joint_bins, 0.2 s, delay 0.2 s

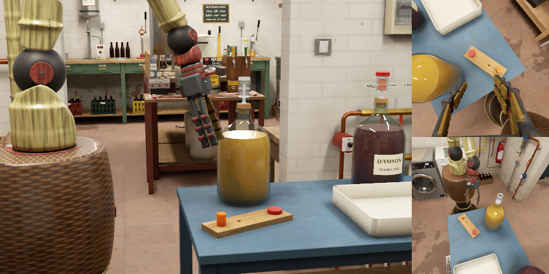R joints -4 6 14 131 -38 17 -103, 478 -17 236, 26 -16 -95, -61 -79 -3, 70. Torso joints 255. Camera 32 -1399 527, 29 94 -20, 96 -29 -1

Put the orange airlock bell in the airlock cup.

150 149 128 115 165 136 79 134 128
